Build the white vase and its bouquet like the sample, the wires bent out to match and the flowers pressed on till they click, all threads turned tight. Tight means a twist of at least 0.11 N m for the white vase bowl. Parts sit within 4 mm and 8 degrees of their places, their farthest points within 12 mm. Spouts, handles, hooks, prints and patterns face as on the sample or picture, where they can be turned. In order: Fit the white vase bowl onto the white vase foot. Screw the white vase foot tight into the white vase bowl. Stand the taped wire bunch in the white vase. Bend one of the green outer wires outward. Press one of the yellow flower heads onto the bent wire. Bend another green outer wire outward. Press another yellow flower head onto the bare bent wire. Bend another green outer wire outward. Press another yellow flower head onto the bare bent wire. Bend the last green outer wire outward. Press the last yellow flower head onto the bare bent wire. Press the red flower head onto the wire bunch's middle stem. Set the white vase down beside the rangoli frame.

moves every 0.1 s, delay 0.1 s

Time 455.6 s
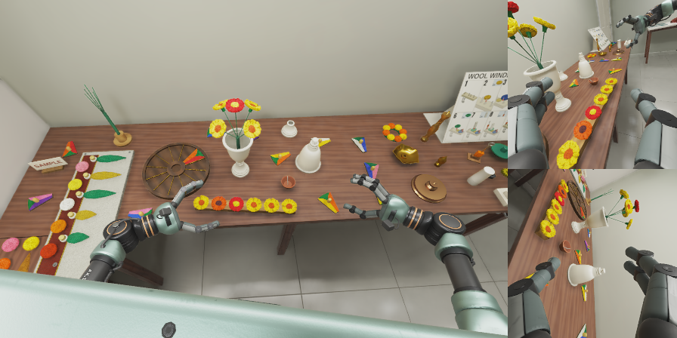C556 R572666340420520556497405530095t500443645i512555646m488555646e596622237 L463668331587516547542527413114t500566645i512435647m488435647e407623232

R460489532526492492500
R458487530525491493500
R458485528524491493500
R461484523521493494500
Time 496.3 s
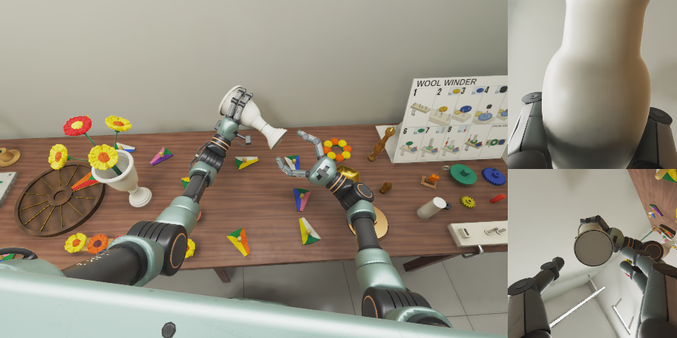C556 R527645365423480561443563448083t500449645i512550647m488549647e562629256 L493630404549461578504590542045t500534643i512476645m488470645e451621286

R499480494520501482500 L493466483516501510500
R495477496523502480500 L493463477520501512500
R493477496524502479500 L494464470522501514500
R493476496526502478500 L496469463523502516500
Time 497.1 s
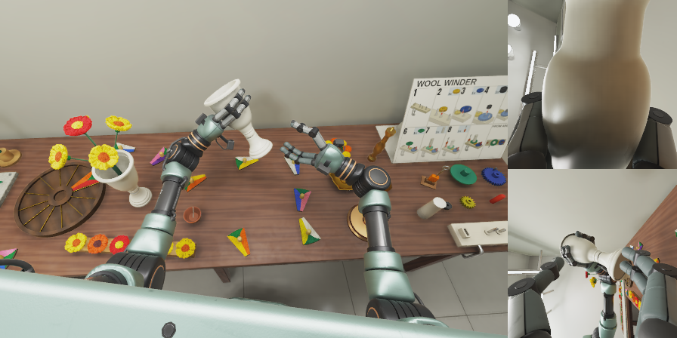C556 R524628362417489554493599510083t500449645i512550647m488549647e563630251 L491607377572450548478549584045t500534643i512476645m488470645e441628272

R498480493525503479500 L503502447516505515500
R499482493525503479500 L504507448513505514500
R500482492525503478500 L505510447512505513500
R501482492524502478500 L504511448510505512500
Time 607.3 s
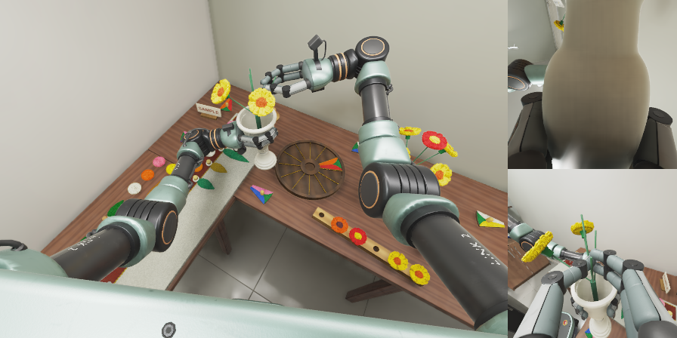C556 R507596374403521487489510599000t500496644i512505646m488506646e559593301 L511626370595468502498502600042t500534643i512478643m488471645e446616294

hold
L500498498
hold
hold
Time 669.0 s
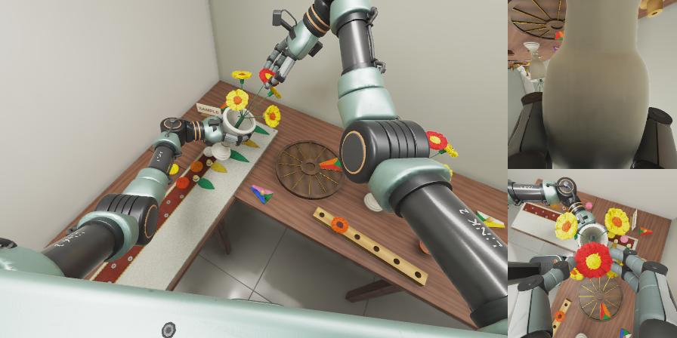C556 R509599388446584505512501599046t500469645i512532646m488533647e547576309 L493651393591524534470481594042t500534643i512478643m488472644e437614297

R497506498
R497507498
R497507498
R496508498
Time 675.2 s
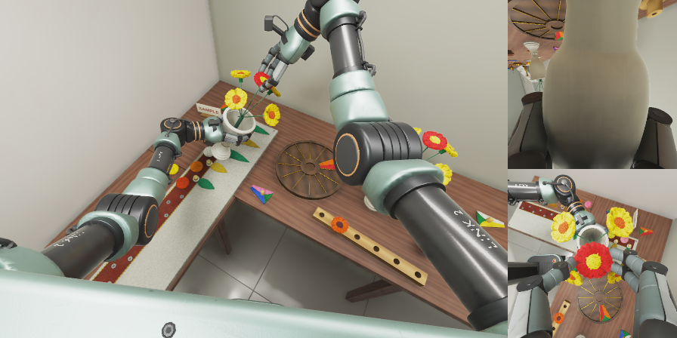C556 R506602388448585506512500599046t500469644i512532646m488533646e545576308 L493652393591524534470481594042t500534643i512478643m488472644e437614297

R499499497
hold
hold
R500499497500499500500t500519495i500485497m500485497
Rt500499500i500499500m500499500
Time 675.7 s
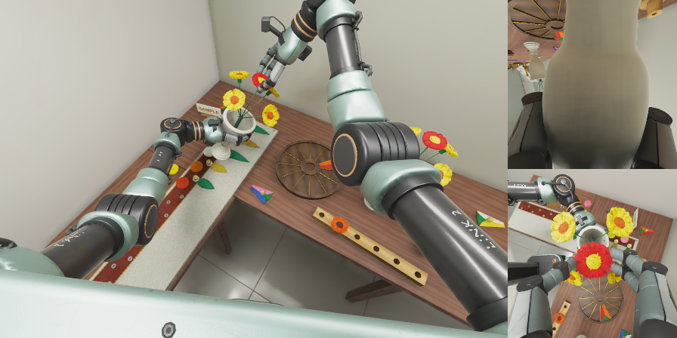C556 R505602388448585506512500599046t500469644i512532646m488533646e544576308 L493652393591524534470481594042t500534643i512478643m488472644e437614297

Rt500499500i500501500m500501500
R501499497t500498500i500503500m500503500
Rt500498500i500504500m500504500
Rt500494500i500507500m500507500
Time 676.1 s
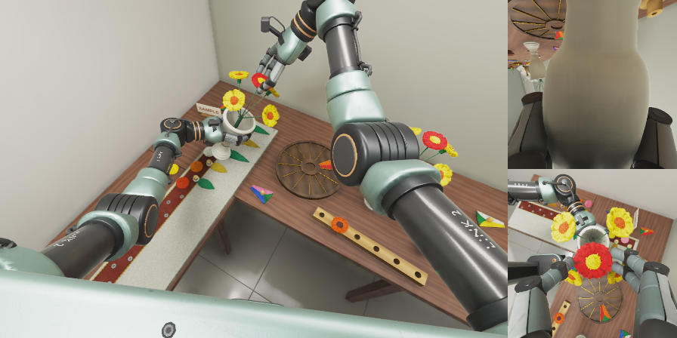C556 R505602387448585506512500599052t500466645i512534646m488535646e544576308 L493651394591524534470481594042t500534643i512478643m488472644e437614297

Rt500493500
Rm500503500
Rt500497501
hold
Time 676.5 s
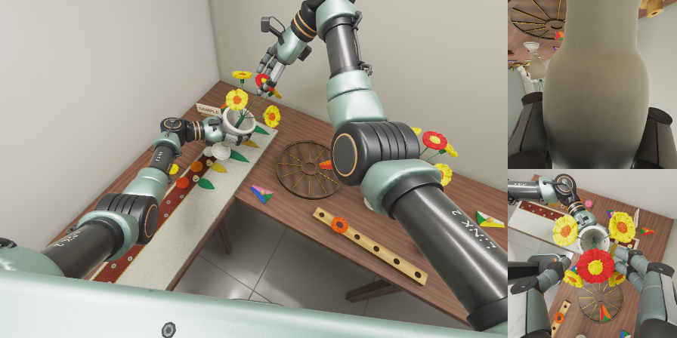C556 R505602387448585506512501599065t500459645i512540646m488541646e544576308 L493651394591524534470481594042t500534643i512478643m488472644e437614297

hold
R501498498
R502495498
R504492497
R507487497
R509482497500501500500
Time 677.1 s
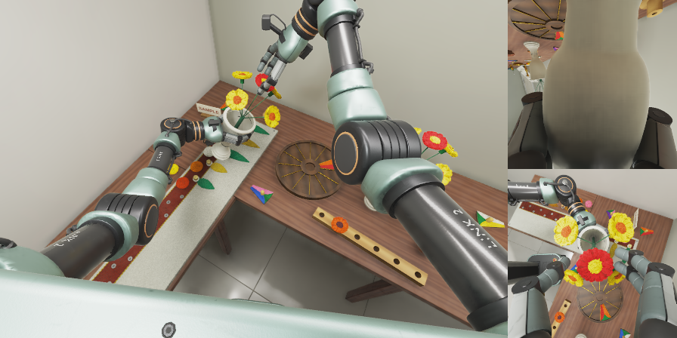C556 R505600387448585506512501599065t500458646i512540646m488541646e544575308 L493652393591524534470481594042t500534643i512478643m488472644e437614297

R515480498501503501500
R521482500501505503500
R530490502502510506500 L500497497500500500500
R538499504503515508500 L500497495500500499500
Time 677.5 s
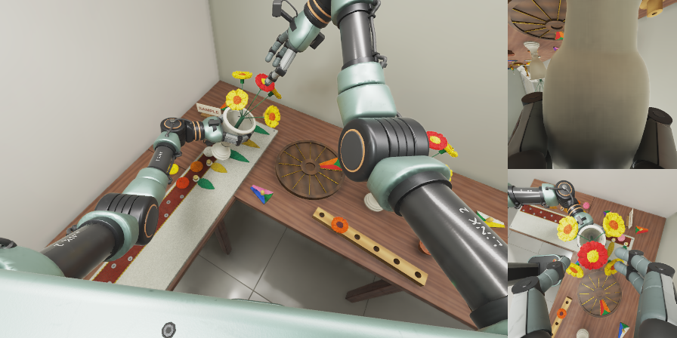C556 R511593388447585509516500599065t500458646i512540646m488541646e548575309 L493651393591524534470481594042t500534643i512478643m488472644e437614297

R546510504504519510500 L499496490500499497500
R552517502504522511500 L497495484501499494500
R555523495504525512500 L493494476501498490500
R555524487505525512500 L490492469501498488500
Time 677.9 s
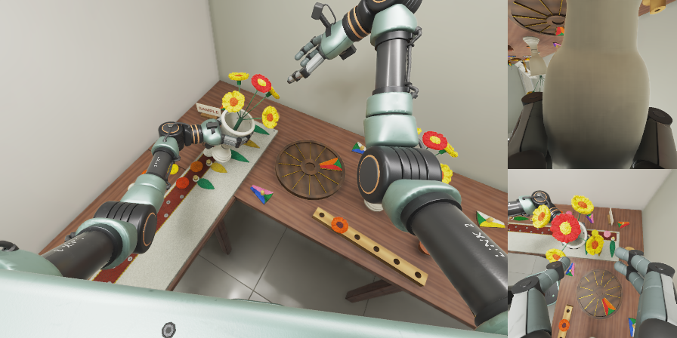C556 R529597390441576528542499591065t500458646i512540646m488541646e559590303 L492651390592519535469483593042t500534643i512478643m488472644e436617292

R553525478504524512500 L487492463501498487500
R549525469503523512500 L485491459501498487500
R539523460502521512500 L485492458500499488500
R531523451500518512500 L484493459500500489500
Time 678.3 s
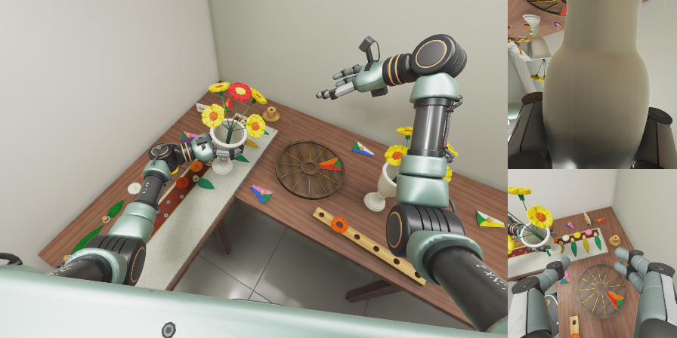C556 R552607383444563553571504570065t500458646i512540646m488541646e576611284 L486647376593501538463488592042t500534643i512478643m488472644e430626277

R520521445498515512500 L485493464501500490500
R508518442497512512500 L488494470500500493500
R498517439495509513500 L491496477500501495500
R489515439493506514500 L494497485500501497500
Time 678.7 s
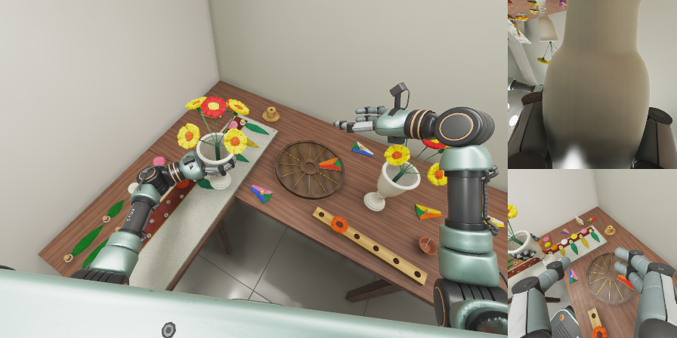C556 R561616362447555565583519552065t500458646i512540646m488541646e593621254 L480645362592489538461493592042t500534643i512478643m488472644e424629262

R486512446492504513500 L497498492
R485509455492503512500 L499499496500500499500
R488506466494502509500
R491504476496501506500
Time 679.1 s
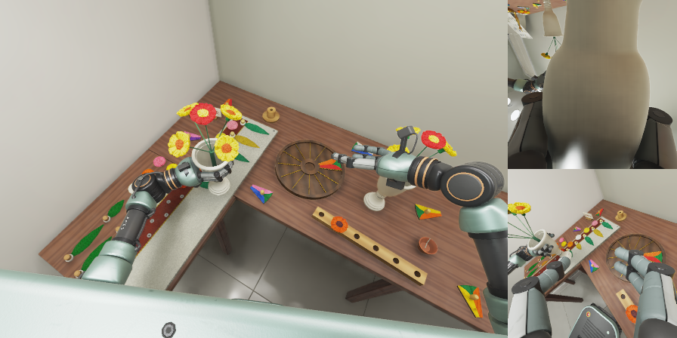C556 R556621340442551564582540542065t500458646i512540646m488541646e606616229 L479644358591485538461495592042t500534643i512478643m488472645e422629260

R495502487498500503500
R497500494
R499499498
hold
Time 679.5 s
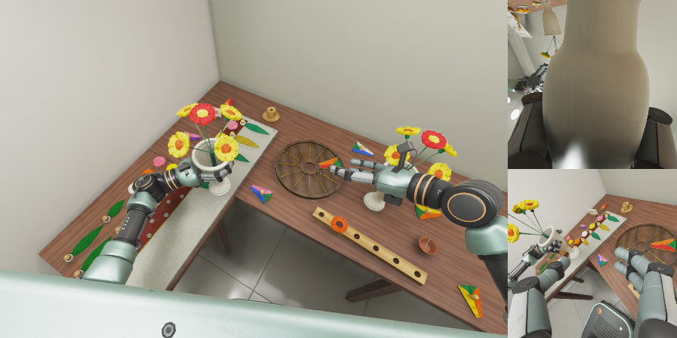C556 R553622333440550562580546540065t500458646i512540646m488541646e609613222 L479644358591485538461495592042t500534643i512478643m488472645e422629259

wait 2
L499499499
R499499500
hold
L499499499
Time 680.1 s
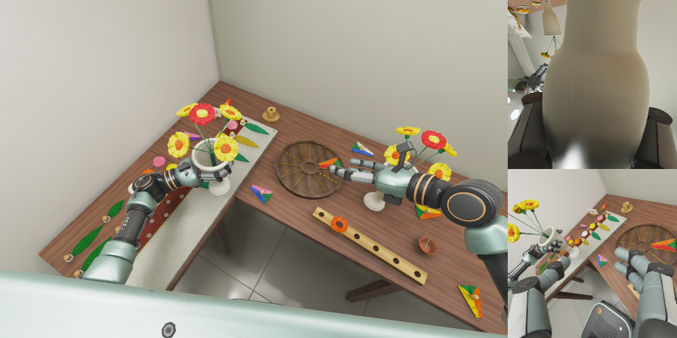C556 R553622333440550562580546540065t500458646i512540646m488541646e609613223 L479644358591485538461495592042t500534643i512478643m488472645e422629260

hold
R500499499
B500500499
B500500493
B500500480
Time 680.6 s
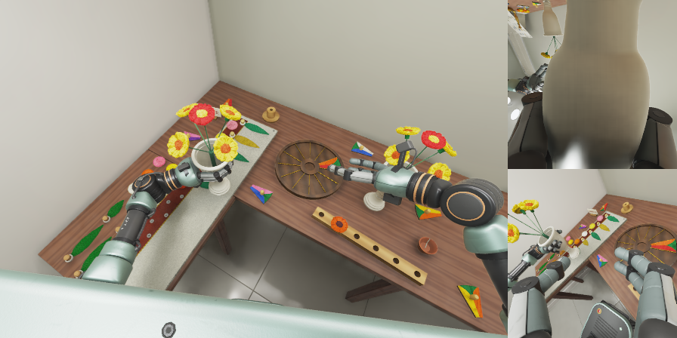C556 R553622333440550562580546540065t500458646i512540646m488541646e608613223 L478644358591485538461495592042t500534643i512478643m488472645e422629259

B500500464
B500500451
B501501441
B501501432
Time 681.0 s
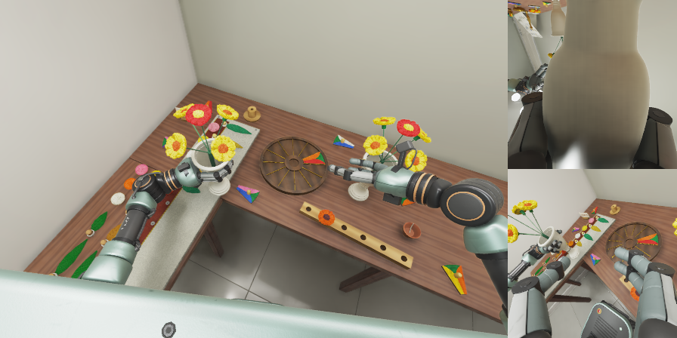C556 R553622333440551562580546540065t500458646i512540646m488541646e609613225 L478645358591485538461495592042t500534643i512478643m488472645e422629258

B501500428
B500500426
B500501428
B500501430
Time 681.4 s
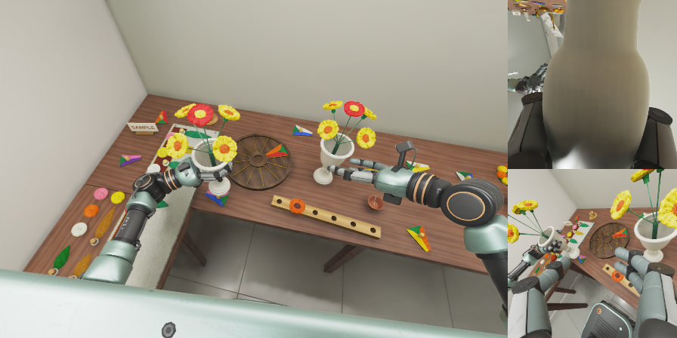C556 R553622333440550562580546540065t500458646i512540646m488541646e608613226 L478645357591485538461495592042t500534643i512478643m488472645e421629257

B501500437
B501500448
B501500460
B500500474
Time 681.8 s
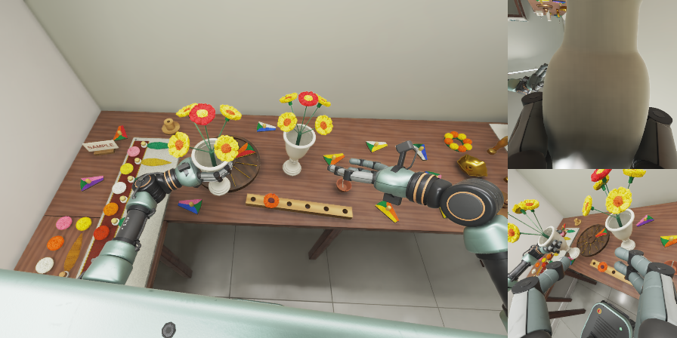C556 R553622333440550562579546540065t500458646i512540646m488541646e608613225 L478644358591485538461495592042t500534643i512478643m488472645e422629258

hold
hold
hold
hold
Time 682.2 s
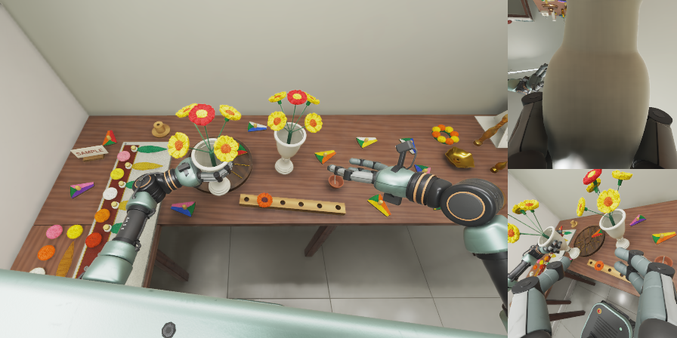C556 R553622333440550562580546540065t500458646i512540646m488541646e608613223 L478644358591485538461495592042t500534643i512478643m488472645e422629260

hold
hold
hold
hold
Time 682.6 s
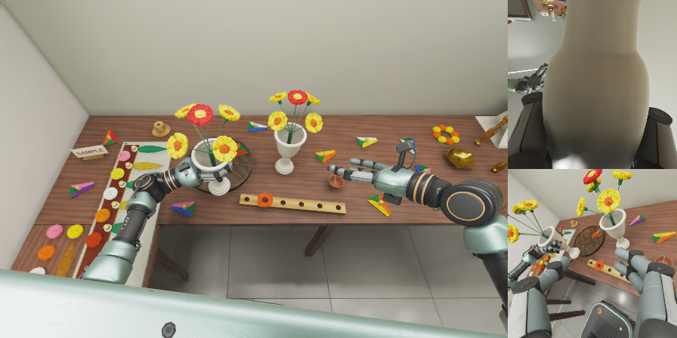C556 R553622333440550562580546540065t500458646i512540646m488541646e608613223 L478644358591485538461495592042t500534643i512478643m488472645e422629259

L498502495
L497507491499501500500
L496513487497501500500
L495518485497501500500
L495524485498501500500
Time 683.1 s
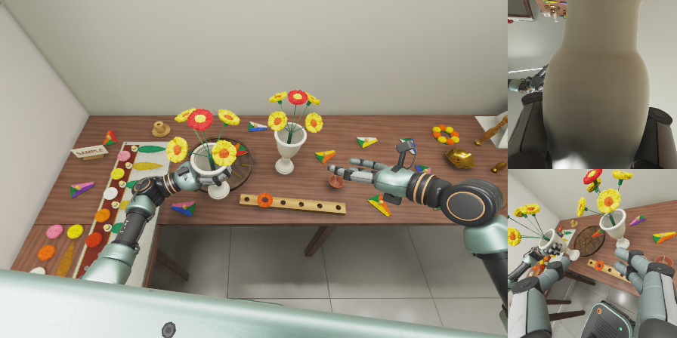C556 R553622333440550562580546540065t500458646i512540646m488541646e608613223 L477648355592485537462497592042t500534643i512478643m488472645e422629258

L495526487498501500500
L497523492
L499519496499501500500
L500513498
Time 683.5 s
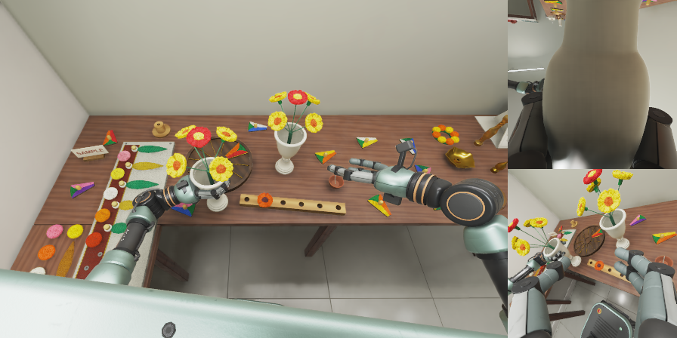C556 R553622333440550562580546540065t500458646i512540646m488541646e608614223 L476658350592486537463500593042t500534643i512478643m488472645e423629258

L500507499
L500503499
hold
hold
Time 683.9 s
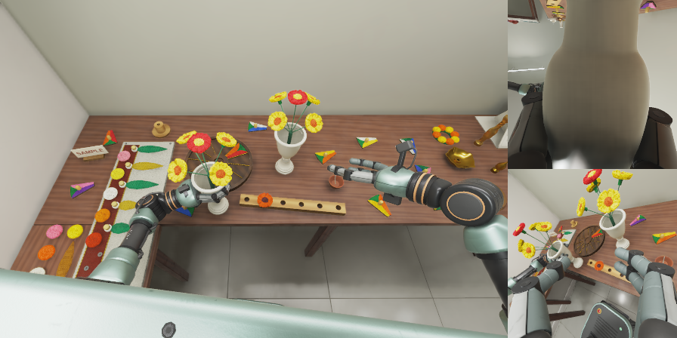C556 R553622333440550562580546540065t500458646i512540646m488541646e608614223 L476663350592486536464500593042t500534643i512478643m488472645e424629261

hold
L500499499
L500501499
L500503499
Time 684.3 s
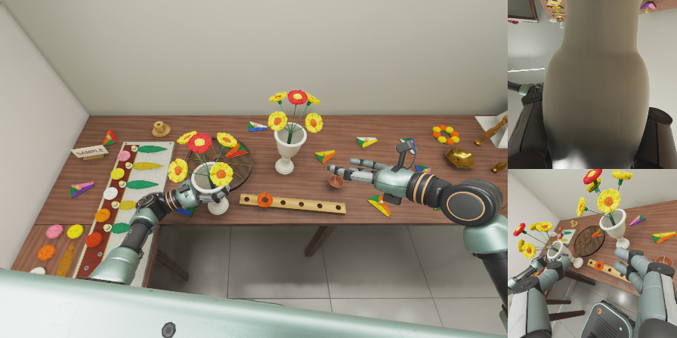C556 R553622333440550562580546540065t500458646i512540646m488541646e608613223 L476663350592486536464500593042t500534643i512478643m488472645e424629261

L500504499
L500505499
L500505499
L500504499
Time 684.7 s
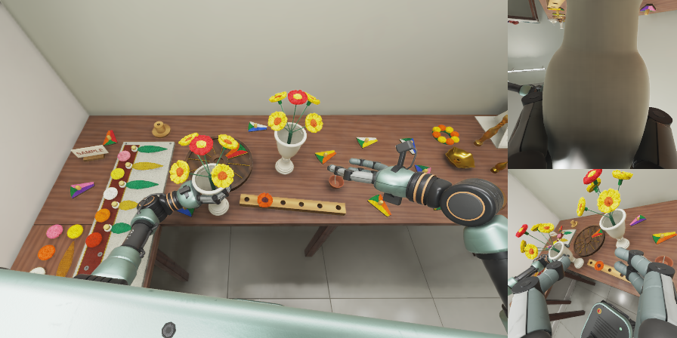C556 R553622333440550562580546540065t500458646i512540646m488541646e608614223 L476665350592486536464500593042t500534643i512478643m488472645e425629262

L499502500
hold
hold
L500499499
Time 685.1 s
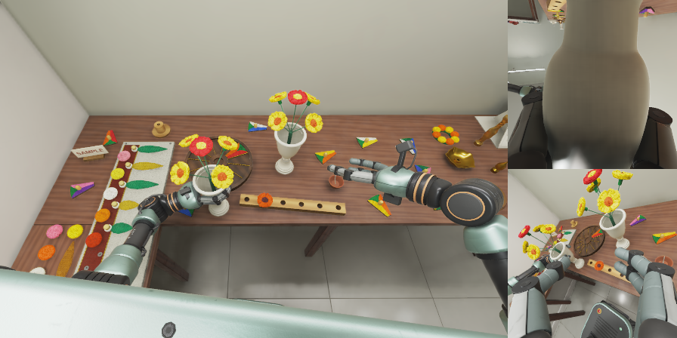C556 R553622333440550562580546540065t500458646i512540646m488541646e608614223 L476667350592486536464500593042t500534643i512478643m488472645e425629264

hold
L500499498501500500500t500476494i500513497m500518496
Lt500492499i500504499m500506499
Lt500501500i500499500m500499500
Lt500501500i500498500m500498500
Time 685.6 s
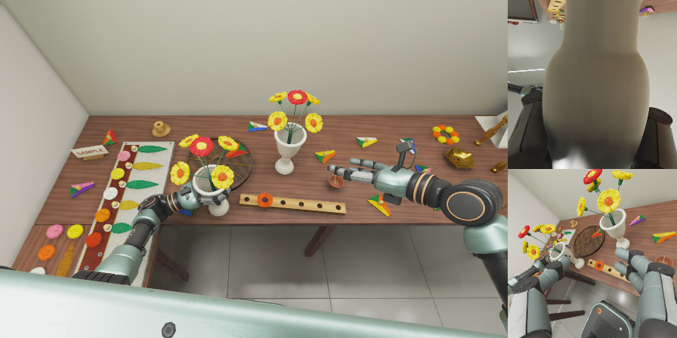C556 R553622333440550562580546540065t500458646i512540646m488541646e608614223 L476667350592485536464499593044t500535643i512478643m488471645e425629264

Lt500501500i500498500m500498500
Lt500501500i500497500m500497500
Lt500510501i500481502m500486501
Lt500520501i500467502m500474501
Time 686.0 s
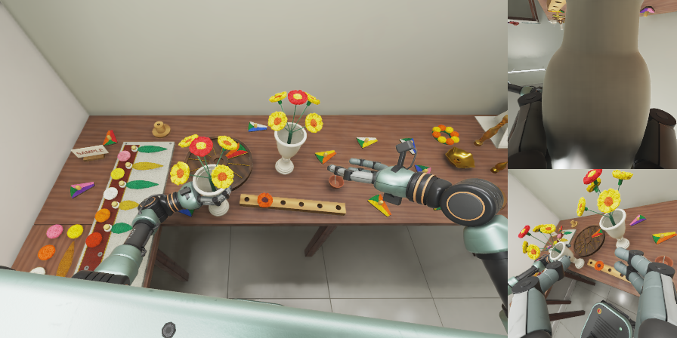C556 R553622333440550562580546540065t500458646i512540646m488541646e608614223 L476667350592486536464500593053t500541644i512474644m488467645e425629264

Lt500533499i500455499m500462499
Lt500530497i500471499m500473499
Lt500519498i500488500m500488500
Li500501501m500501501
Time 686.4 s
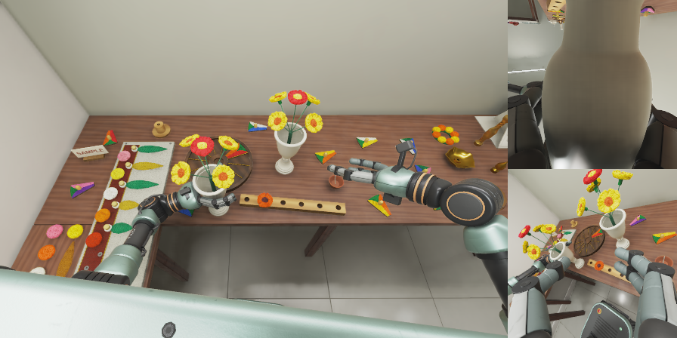C556 R553622333440550562580546540065t500458646i512540646m488541646e608614223 L476667350592486536464499593119t500570644i512433645m488434646e425629264

Lt500497502
Lt500494503i500503501
L499499499t500492502
L496499498t500493501
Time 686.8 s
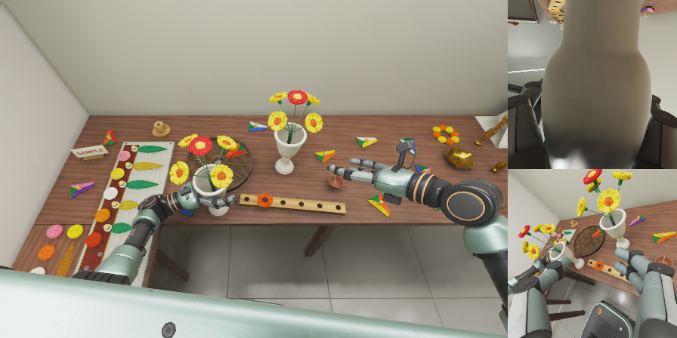C556 R553622333440550562580546540065t500458646i512540646m488541646e608614223 L476667350592486536464499593123t500574644i512434646m488434647e425629264

L491499496t500494501
L484499492t500498500
L477499490t500498500
L470500488
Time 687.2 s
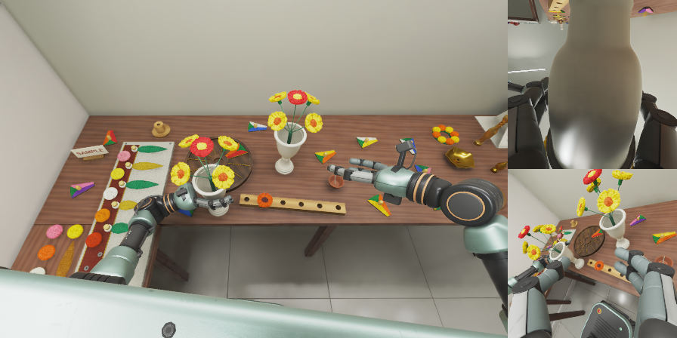C556 R553622333440550562580546540065t500458646i512540646m488541646e608614223 L472667348592486536464499593115t500567646i512435647m488434647e423629262

L465499486t500499500
L464499485
L465499485
L469499487
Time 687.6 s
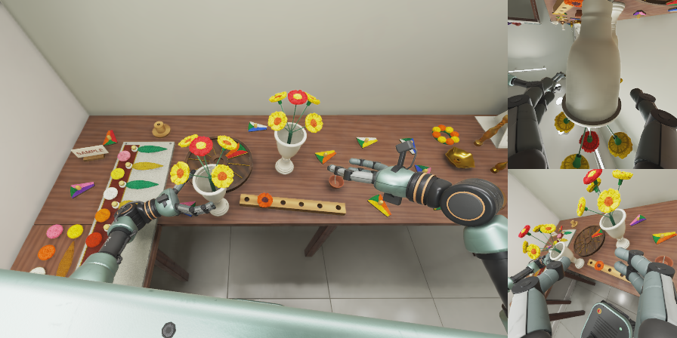C556 R553622333440550562580546540065t500458646i512540646m488541646e608614223 L458667343592486536464499593114t500566646i512435647m488434647e414627259

L473499489
L481499492
L488499495
L495499496
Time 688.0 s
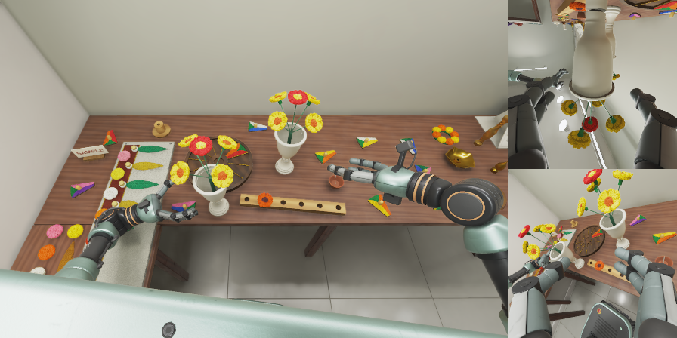C556 R553622334440550562580546540065t500458646i512540646m488541646e609614223 L447667339592486536463499593114t500566646i512435647m488434647e408625258

hold
hold
hold
hold
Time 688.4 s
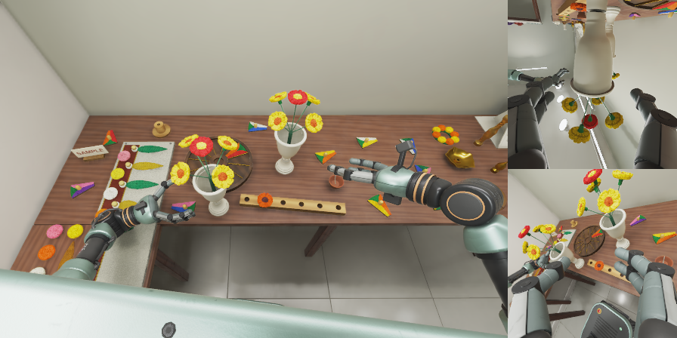C556 R553622334440550562580546540065t500458646i512540646m488541646e608614223 L446667338592486536464499593114t500566646i512435647m488434647e407624257

hold
hold
hold
hold
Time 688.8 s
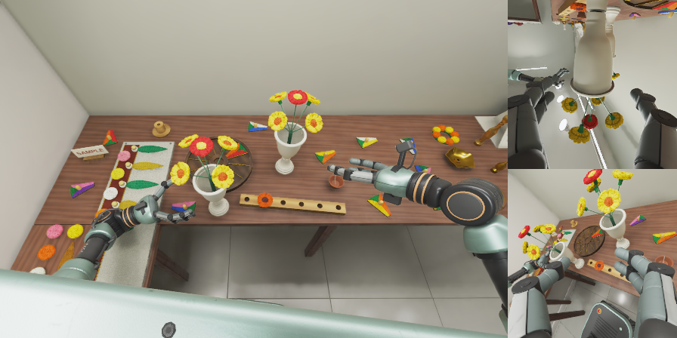C556 R553622334440550562580546540065t500458646i512540646m488541646e608614223 L446667338592486536464499593114t500566646i512435647m488434647e408624257

hold
hold
hold
hold
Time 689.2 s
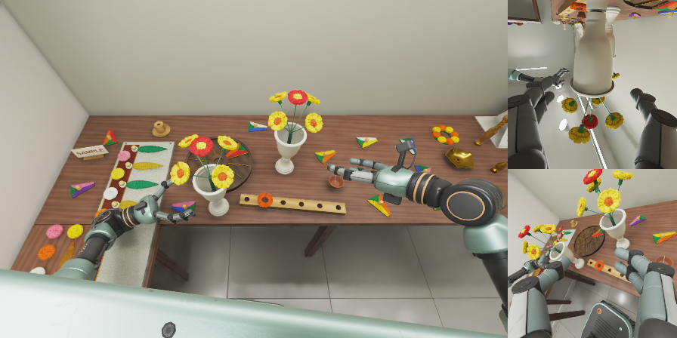C556 R553622334440550562580546540065t500458646i512540646m488541646e608614223 L446667338592486536464499593114t500566646i512435647m488434647e408624257

hold
hold
hold
hold
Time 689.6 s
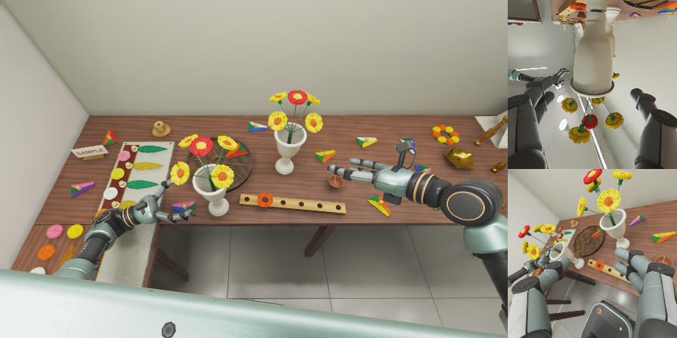C556 R553622334440550562580546540065t500458646i512540646m488541646e608614223 L446667338592486536464499593114t500566646i512435647m488434647e408624257

hold
hold
hold
hold
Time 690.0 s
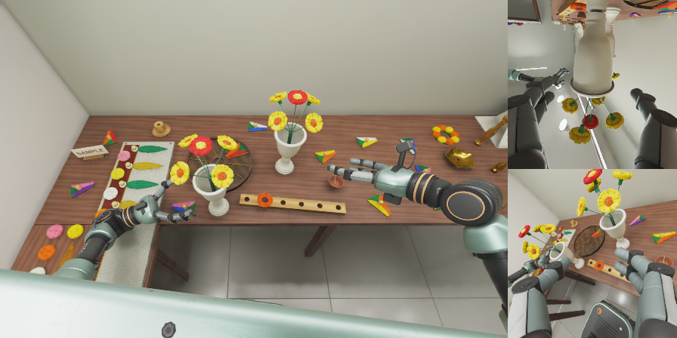C556 R553622334440550562580546540065t500458646i512540646m488541646e608614223 L446667338592486536464499593114t500566646i512435647m488434647e408624257

done
